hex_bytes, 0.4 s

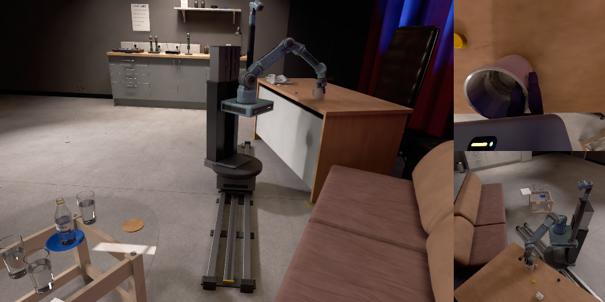R 805 432 2400, 31 95 11, 33 0 -94, 7. Base. Camera 1290, 1 38 93, 100 -3 0

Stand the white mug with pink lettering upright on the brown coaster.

8007D2560800800800FFF800800800
